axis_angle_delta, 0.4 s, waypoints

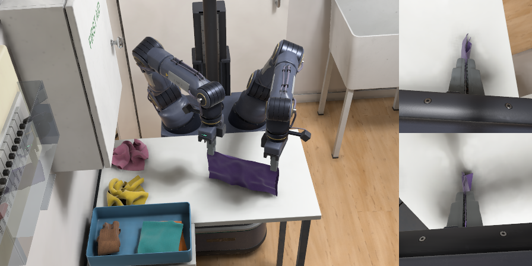R 486 -29 1006, 6 -2 -100, -90 43 -7, 2. L 579 168 1008, 6 -3 -100, 90 -43 7, 2. Base. Camera 1709 -54 2169, -75 -1 -66, 3 100 -5

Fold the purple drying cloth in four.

right position: -2.4 1.1 -2.7; rotation: -0.44 -0.90 -0.04 7.6; gripper: 0.0
left position: -2.4 1.2 -2.7; rotation: -0.48 -0.87 0.01 7.8; gripper: 0.0
base: 0.0 0.0 0.0
